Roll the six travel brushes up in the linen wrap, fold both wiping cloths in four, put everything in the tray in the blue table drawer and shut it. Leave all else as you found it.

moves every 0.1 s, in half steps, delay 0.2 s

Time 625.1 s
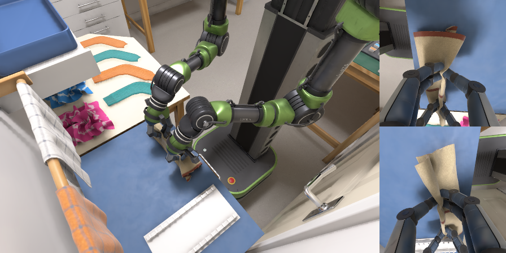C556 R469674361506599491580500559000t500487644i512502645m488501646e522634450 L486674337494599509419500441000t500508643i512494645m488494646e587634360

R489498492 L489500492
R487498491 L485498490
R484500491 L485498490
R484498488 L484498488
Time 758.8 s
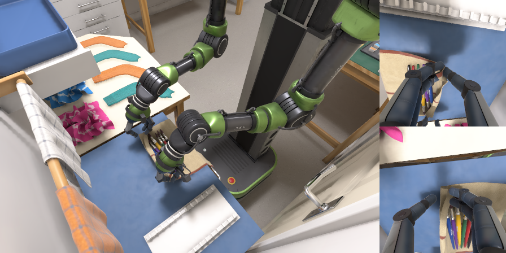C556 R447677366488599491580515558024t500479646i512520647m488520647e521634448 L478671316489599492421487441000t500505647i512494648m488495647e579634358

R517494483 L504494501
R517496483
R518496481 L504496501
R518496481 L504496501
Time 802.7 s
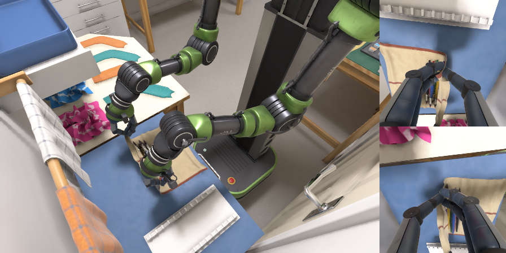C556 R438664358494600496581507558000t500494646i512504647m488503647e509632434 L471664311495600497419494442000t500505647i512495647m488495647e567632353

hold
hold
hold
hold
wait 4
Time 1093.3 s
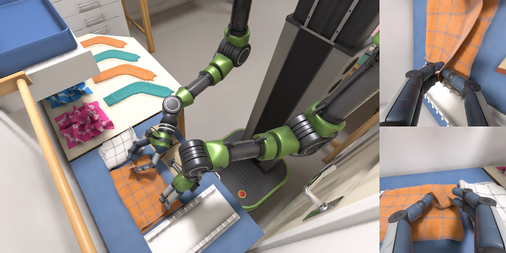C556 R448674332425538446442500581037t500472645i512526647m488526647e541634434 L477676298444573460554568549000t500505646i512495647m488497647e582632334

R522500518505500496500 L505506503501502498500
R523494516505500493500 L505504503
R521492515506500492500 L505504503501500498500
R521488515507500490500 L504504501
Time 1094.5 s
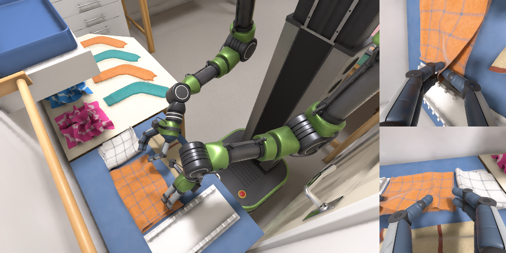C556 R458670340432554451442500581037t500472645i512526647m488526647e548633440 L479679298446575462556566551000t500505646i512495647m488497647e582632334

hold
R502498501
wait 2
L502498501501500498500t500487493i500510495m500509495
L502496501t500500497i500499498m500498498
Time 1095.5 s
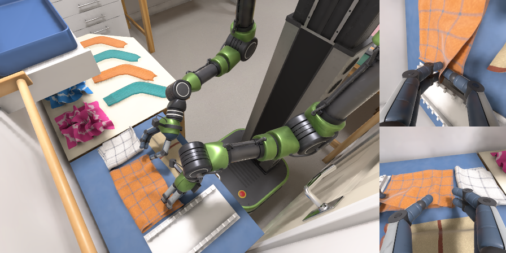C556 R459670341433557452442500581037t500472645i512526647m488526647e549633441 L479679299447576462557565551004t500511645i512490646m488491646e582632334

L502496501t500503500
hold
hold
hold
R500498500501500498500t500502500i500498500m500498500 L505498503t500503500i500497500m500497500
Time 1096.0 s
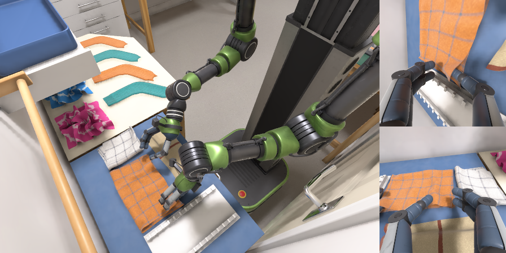C556 R459670341433557452442500581037t500472645i512526647m488526647e549633441 L480678299447576462557564551030t500524645i512477647m488478647e582632334

R498498496502500497500t500506499i500496499m500495499 L510498507501500498500
R493496493503500495500t500502500i500498500m500498500 L515496510t500502500
R491494489505500493500t500499500i500501500m500501500 L520496514502500497500
R488492489506500492500 L522496518
R486492488507500490500 L525496520502500497500
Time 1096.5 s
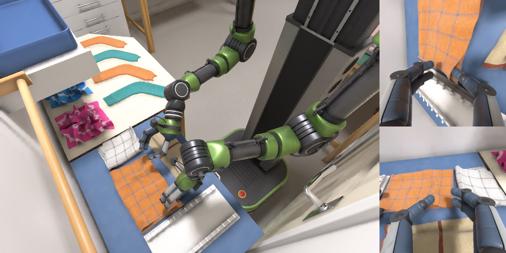C556 R458669340435559453442500581031t500475645i512524646m488524646e548633440 L481678300448577463557564551035t500527646i512474647m488475647e583632334

R486492488508500489500 L523490519504496498500
R486492485508500489500 L523486519508494499500
R486492485508500489500 L519480518510490500500
R486492485508500489500 L516478516512488501500
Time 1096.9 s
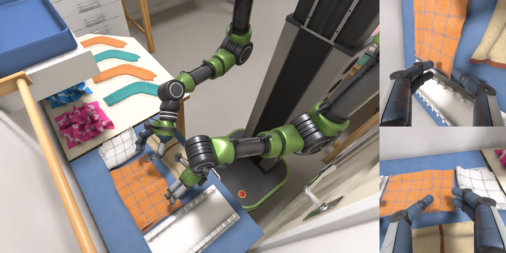C556 R456668338439565456442500581035t500473645i512525646m488526647e544634436 L485677303450579464558562553035t500527646i512474647m488475647e586633335

R486492488507500490500 L512474514512486501500
R488494489509500491500 L510476510510486502500
R490494490506500492500 L509480509509488501500
R493496493 L507486507506492502500
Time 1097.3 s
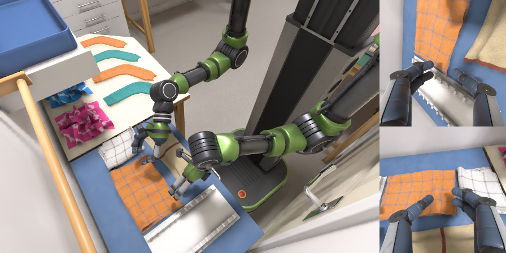C556 R453667335443572459442500581035t500473645i512525646m488526647e538634431 L488673306452581466553558562035t500527646i512474647m488475647e587633336

R497496498502500497500 L505490503504496501500
hold
L502498501
hold
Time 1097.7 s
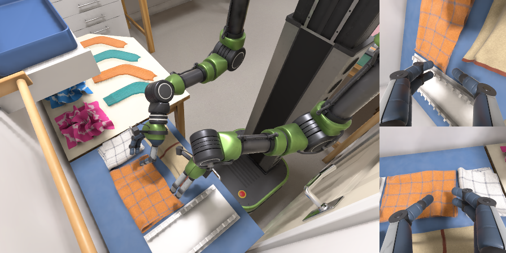C556 R452667334446575461442500581035t500473645i512525646m488526647e535634428 L489671307453582467550556567035t500527646i512474647m488475647e588633336

hold
R500498497501500498500 L500498500503494500500
R497498493502500497500 L499496502507490500500
R492498487506500492500 L498494503512482501500
R489498485508500489500 L497494505514476500500
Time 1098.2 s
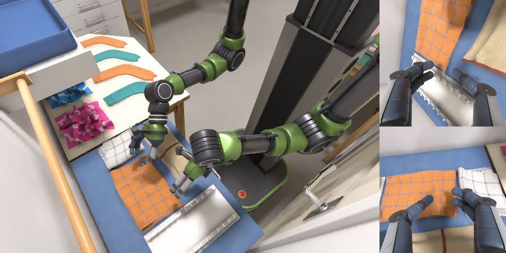C556 R451667334446575462442500581035t500473645i512525646m488526647e535634428 L489671307454582467549555568035t500527646i512474647m488475647e588633336

R487498481510500485500 L495492504519470501500
R485498480512500484500 L495492504522466501500
R484496477512500484500 L495492504522466501500
R483496478513500482500 L495492507522466501500
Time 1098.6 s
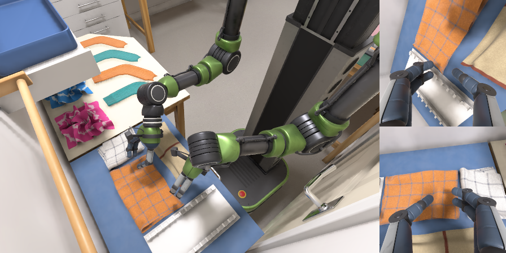C556 R449667331452581466442500581035t500473645i512525646m488526647e530634423 L488670308459585468537548580035t500527646i512474647m488475647e586633335

R483496478512500484500 L494492505522466501500
R483496478512500484500 L494492505522466501500
R486498478512500484500 L494492505522466501500
R486498478513500482500 L493492507522466501500
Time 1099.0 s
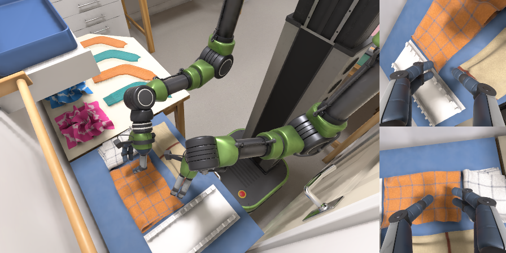C556 R446667327461588472442500581035t500473645i512525646m488526647e522632416 L487669309465589472518536592035t500527646i512474647m488475647e583633334

R486500478512500484500 L491494509520466499500
R487500476512500484500 L490494508520466499500
R488500475512500484500 L487496508518466498500
R490500473512500484500 L485498511518464498500
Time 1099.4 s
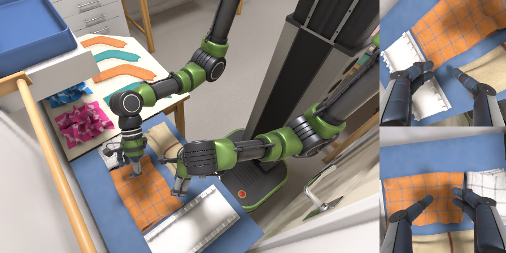C556 R443667322472594480442500581035t500473645i512525646m488526647e512628406 L485668310472593478495522597035t500527646i512474647m488475647e581632333

R491502474512500484500 L480500515517464497500
R494504474510500485500 L478502517517464497500
R495506472510500485500 L476502517516464494500
R496506470510500485500 L473504518516464494500
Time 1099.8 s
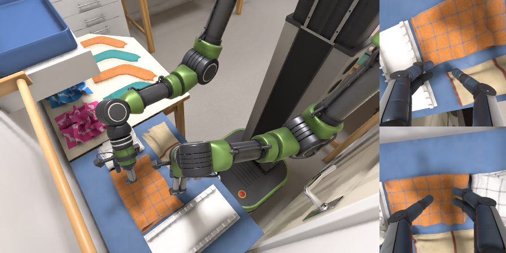C556 R442668318480597486442500581035t500473645i512525646m488526647e506624400 L482668312478596482476513596035t500527646i512474647m488475647e579632332

R497508469510500485500 L472506519516464494500
R497508469510500485500 L469506520516466494500
R503510468510500485500 L466510520515470493500
R506512467510500485500 L462516522513474492500
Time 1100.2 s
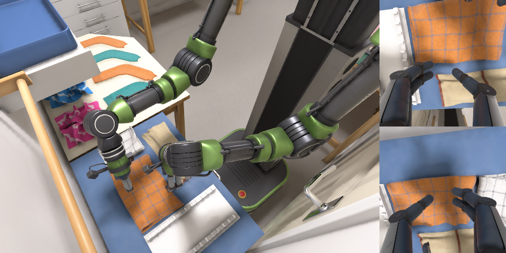C556 R441670312491599494442500581035t500473645i512525646m488526647e498617391 L476669316486598488452503588035t500527646i512474647m488475647e574630331

R509516470508500489500 L462520522510484492500
R510516475506500492500 L465520519507492493500
R511514481 L472516515506498495500
R509508487501500496500 L482512512503500495500
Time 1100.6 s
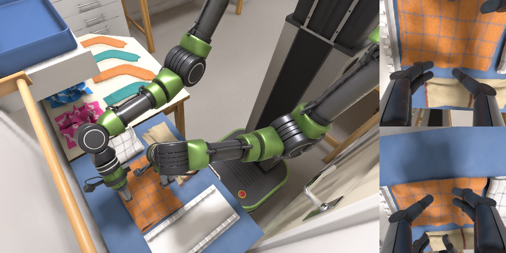C556 R442673307498600499442500581036t500473645i512525646m488526647e493611385 L470672319492599494442500582035t500527646i512474647m488475647e569628331

L493506507
R504500498
hold
hold
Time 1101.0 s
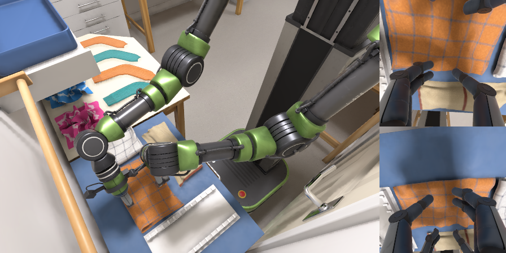C556 R443674304500600500442500581036t500473645i512525646m488526647e492608381 L467674321495600496442500581035t500527646i512474647m488475647e564626330

hold
R500500503 L500502500
R500504503 L500506500
R500510503 L500510500499500502500
R500514503 L501514498
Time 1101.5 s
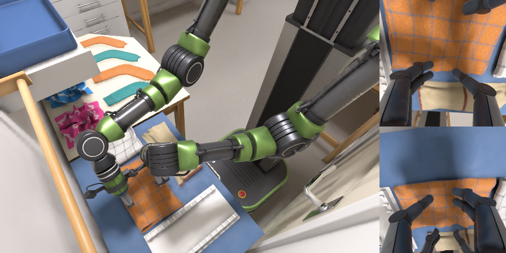C556 R443675304501600500442500581036t500473645i512525646m488526647e492608381 L466675321495600496442500581035t500527646i512474647m488475647e563626330

R500518503 L501518498499500502500
R499520504 L501520498498500503500
R499520504 L501522498
R499520504 L501522498
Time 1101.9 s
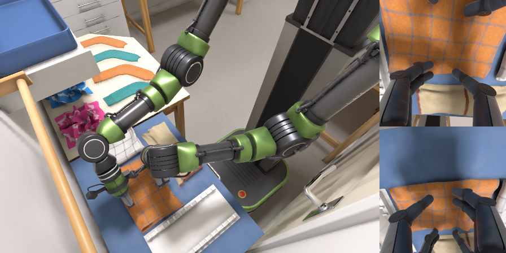C556 R443678304501600500442500581036t500473645i512525646m488526647e491607381 L466678320494600495442500581035t500527646i512474647m488475647e564626330

R500518503 L500520497499500502500
R500518503 L500518497
R500514503 L501514498499500502500
R500510503 L501510498
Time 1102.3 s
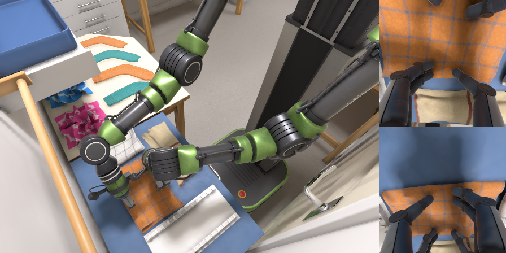C556 R442682305501600500442500581036t500473645i512525646m488526647e490606381 L466682320493600494442500581035t500527646i512474647m488475647e564627330

hold
hold
R502504501 Lm500498501
hold
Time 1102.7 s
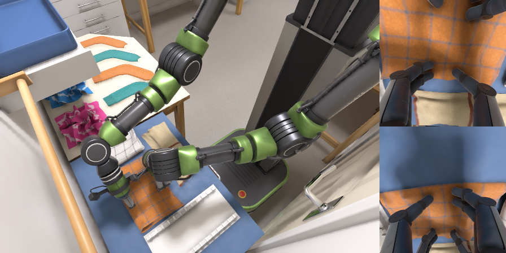C556 R442683305500600500442500582035t500473645i512525646m488525646e490606380 L466683319492599494442501581035t500527645i512474647m488476646e564626330

Ri500501501
Rt500504501i500497501m500497501 Lt500496500i500505499m500502501
Rt500504500i500496500m500496500 Lt500495500i500506499m500503501
Rt500505500i500496500
Rt500506500i500495500m500495500 Lt500495500i500505500m500503501
R503504502500500500500 Lt500495500i500504500m500503501
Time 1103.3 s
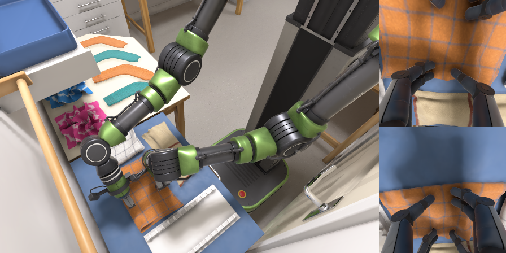C556 R442683305500600500442500582030t500476646i512523646m488523646e490605380 L466683319492599494442501581029t500523645i512478646m488477646e564626330

Rt500505500i500496501m500496501 Li500504500m500503501
R503504502t500506499i500496500m500496500 Lt500495500i500505500m500504501
Rt500506500i500495500m500495500 Lt500495500i500505500
Rt500505500i500495500m500495500 Lt500495500i500505500m500504500
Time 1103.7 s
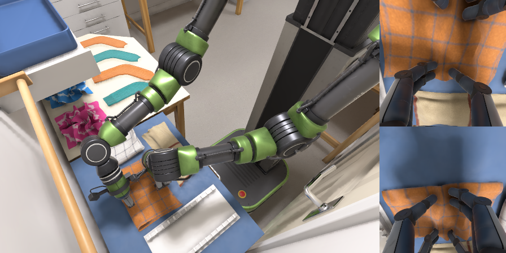C556 R442683305500600500442500582021t500481646i512519647m488519647e490606380 L466682319492599494442501581022t500519646i512482647m488479646e564626330

Rt500505500i500495500m500495500 Lt500499500i500506500m500505500
Rt500505500i500495500m500495500 Li500506500m500505500
Rt500505500i500495500m500495500 Li500506500
Rt500505500i500495500m500495500 Li500507500m500504501
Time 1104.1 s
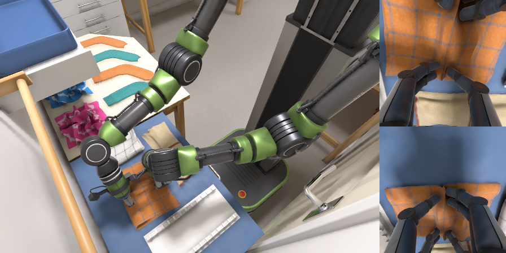C556 R442683305500600500442500582009t500488645i512513647m488514647e490606380 L466682319492599494442501581015t500517646i512487647m488484646e564626330

Rt500505500i500495500m500495500 Li500507499m500504501
Rt500506500i500495500m500494500 Li500508499
Rt500501500i500494500m500494500 Li500508499m500505500
Rt500500499i500493499m500493499 Li500508499m500505500
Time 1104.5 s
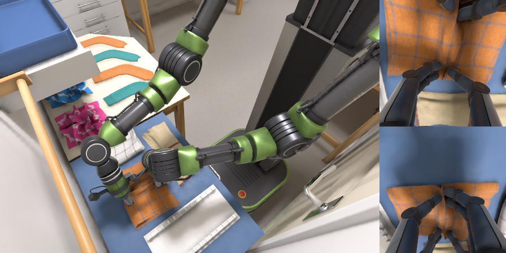C556 R442683305500600500442500582003t500491646i512510647m488512647e490606380 L466682319492599494442500581011t500517646i512491648m488487646e564626330

Ri500492499m500498499 Lm500505500
Ri500492499 Lm500504501
Rt500507497i500496498m500495498 Lm500504501
Rt500512495i500493496m500491497 L505508503500500500500m500504501
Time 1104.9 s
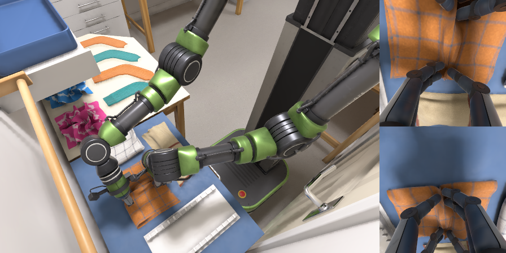C556 R442683305500600500442500582002t500488647i512506648m488509647e490606380 L465682319492599494442500581007t500517646i512495648m488492646e564626330

Rt500517493i500490495m500488495 L505510503i500504499m500505500
Ri500490495m500488495 Lt500494498i500506497m500503498
Rt500516493 Lt500489496i500510496m500506497
Lt500485494i500512494m500508496
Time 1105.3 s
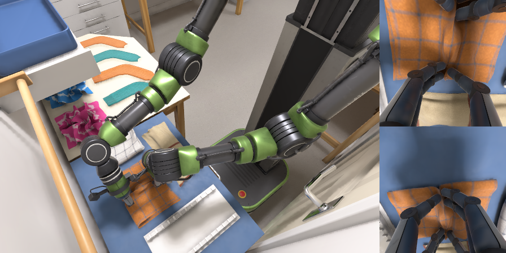C556 R442683305500600500442500582000t500489646i512505647m488508647e490606380 L466682319491599493442500581004t500518646i512498648m488496647e564627330

hold
Lt500489496
Lm500506497
hold
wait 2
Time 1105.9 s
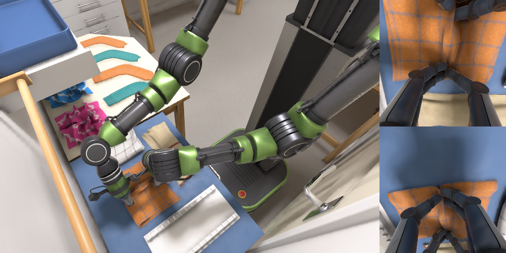C556 R442683305500600500442500581000t500490646i512506647m488508647e490606380 L465683319491599493442500581000t500513644i512500647m488499645e565627330

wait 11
R502502504 L506504502
R502500504 L506502502
R500496503 L506498502
R502490501 L503494502
R502486501 L503488502
R502482501 L503484502
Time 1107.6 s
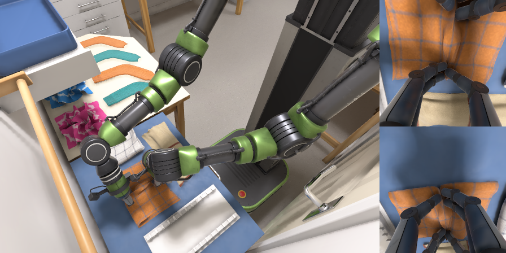C556 R442683305500600500442500582000t500490646i512506647m488508647e490606380 L466682319491599494442500581000t500513644i512500646m488498645e565627330

R503482502 L503482502
R503482502 L503484502
R502482501 L502484501
R502482501 L502482501
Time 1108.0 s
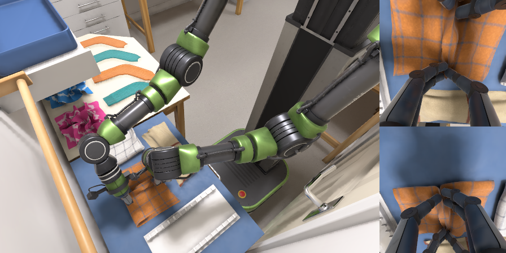C556 R442680305500600500442500582000t500490646i512506647m488508647e491607381 L466679319492599494442500581000t500512644i512501646m488498645e565627330

R502482501 L500482500
R502484501 L502484501
R502486501 L502488501
L502492501
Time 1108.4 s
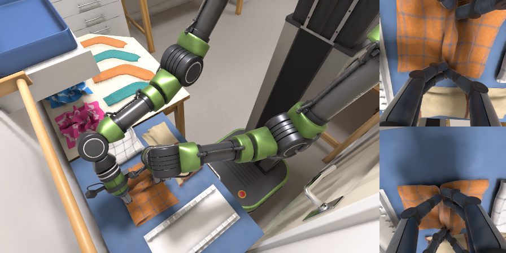C556 R442677305500600500442500582000t500490646i512506647m488508647e491608382 L466677319492599494442500581000t500512644i512501646m488498645e565627330

R502494501 L502494501
hold
hold
hold
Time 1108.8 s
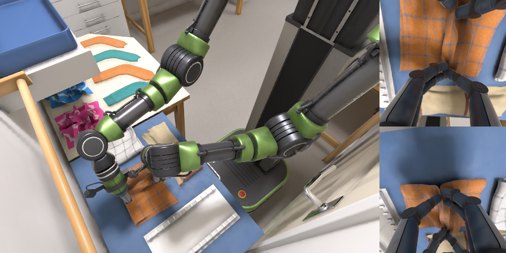C556 R442676305500600500442500582000t500490646i512506647m488508647e491608382 L466676319492599494442500581000t500512644i512501646m488498645e565627330

R503494502 L502496501
R503490502 L502490501
R503482502 L503482502
R503476502499500502500 L503476502
R503470502 L502470504499500502500
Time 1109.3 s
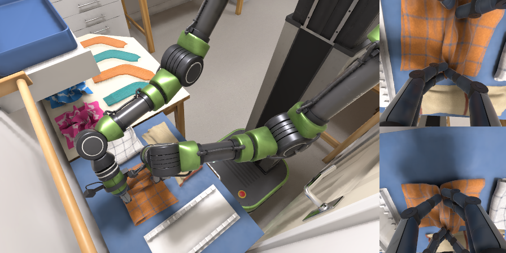C556 R442675305500600500442500582000t500490646i512506647m488508647e491608382 L466675319492599494442500581000t500512644i512501646m488498645e565627330

R503468502 L502468504
R503466502 L501466506
R502466504499500502500 L501466506500500503500
R501466506500500503500 L501468506
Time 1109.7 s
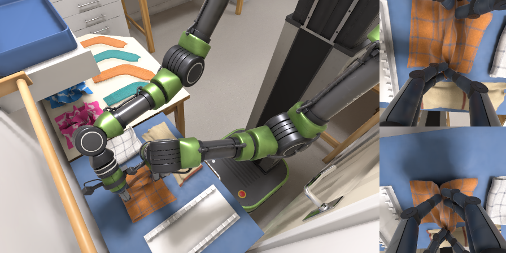C556 R442669305499600499442500582000t500490646i512506647m488508647e492609383 L466669320491599493442500581000t500512644i512501646m488498645e565627330

R501468508502500504500 L501468508502500504500
R500468510502500504500 L500468510501500506500
R499470512504500505500 L499468512501500506500
R499470512504500505500 L498470513503500507500
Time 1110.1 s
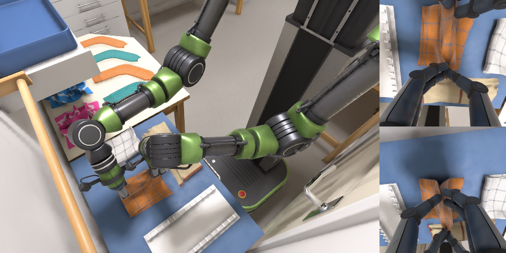C556 R442664306498600500442499582000t500490646i512506647m488508647e493611384 L466664321489599494442499581000t500512644i512501646m488498645e565627331

R501470513504500505500 L497472515503500507500
R500470514504500505500 L498472516504500508500
R497470515505500506500 L497472518504500508500
R495474518505500506500 L495476521504500508500
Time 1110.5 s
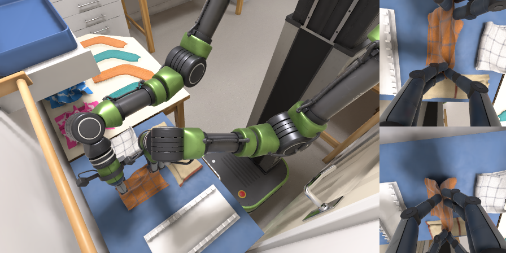C556 R442659308495600501442496581000t500490646i512506647m488508647e494611384 L465659323485599495442496581000t500512644i512502646m488498645e565627331

R492480521505500506500 L491480523504500508500
R490486525505500506500 L490486525504500505500
R487490525505498506500 L487488525505500506500
R487492525505498506500 L486492527505500506500
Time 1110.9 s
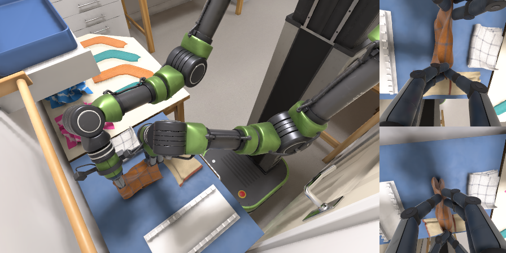C556 R441655311491600504442491581000t500490646i512506647m488508647e494612385 L464655326481598497442491581000t500511644i512504645m488498645e566627332

R487494525505500506500 L486496527505500506500
R487496525505500506500 L486496527504500505500
R488496524504500505500 L487496525504500505500
R492496519505500503500 L489496519
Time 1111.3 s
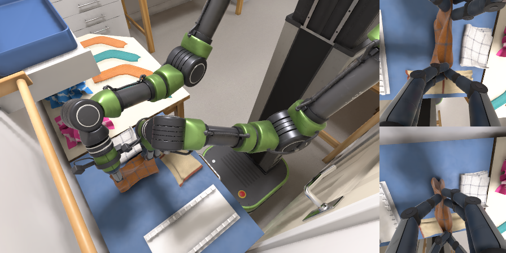C556 R437653316487599508442486581000t500490646i512506647m488508647e494613387 L460653332477597501443486581000t500511644i512504645m488498645e565627333

R494496513 L492498514503500502500
R497496508 L497498508
R499498504 L500498503502500501500
L502498501
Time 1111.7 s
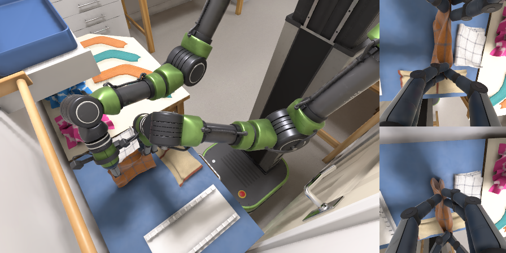C556 R436653319485598510443483580000t500490646i512506647m488508647e494613387 L458653335475597502443484580000t500511644i512504645m488498645e564627333

hold
R502498501499500502500
hold
hold
hold
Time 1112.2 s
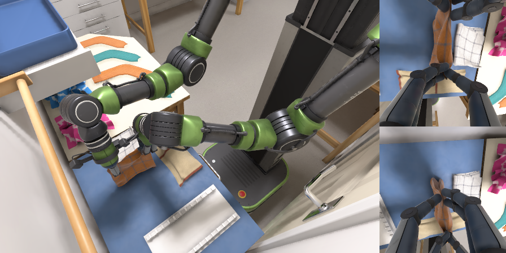C556 R435653320484598510443483580000t500490646i512506647m488508647e494613388 L458653335475597503443483580000t500511644i512504645m488498645e564627333

R503498500
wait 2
R504500498 L504500498
R506502495 L506502495
R511504488 L511504488
R515506482502500501500 L515506482502500501500
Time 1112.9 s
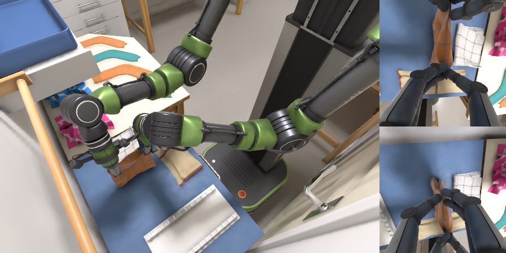C556 R435653319484598510443483580000t500490646i512506647m488508647e494613388 L458653335475597503443483580000t500511644i512504645m488498645e564627333

R519508477 L519510477
R518510474502500501500 L520512475502500501500
R520512472 L520512475502500501500
R520510475502500501500 L518510474
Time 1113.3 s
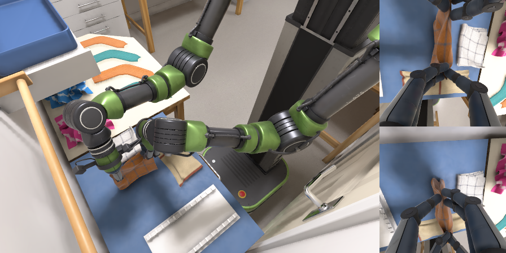C556 R438655316484598511443482580000t500490646i512506647m488508647e495613386 L461655332474597504443482580000t500511644i512504645m488498645e566628332

R520510475500500503500 L520510475502500501500
R521510473500500503500 L521510473500500503500
R521510473500500503500 L521510473500500503500
R523510474 L520510475500500503500
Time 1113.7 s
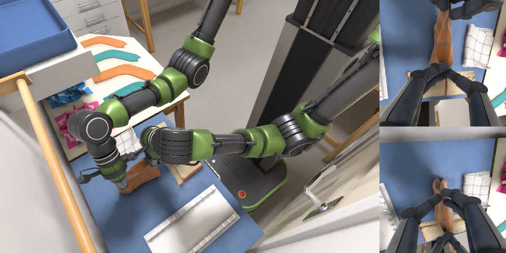C556 R441657311483598512443481580000t500490646i512506647m488508647e496612383 L464657327473596504443481580000t500511644i512504645m488498645e569629331

R523510474500500503500 L521510473502500501500
R520510475 L521512473502500501500
R521510473500500503500 L520510472500500503500
R520510475500498503500 L520512475500500503500
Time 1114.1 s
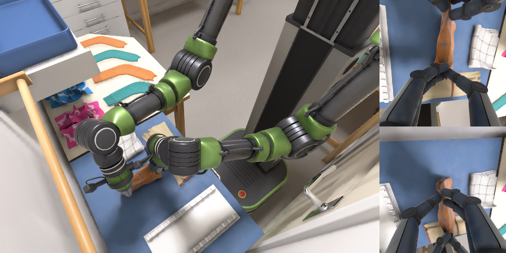C556 R445659306482598512443479580000t500490646i512506647m488508647e498612381 L467659322472596505443479580000t500511644i512504645m488498645e573630331

R520514475 L520514475500500503500
R519516477500500503500 L521516478
R518518478500500503500 L518518478502500501500
R518518478 L518520478502498501500
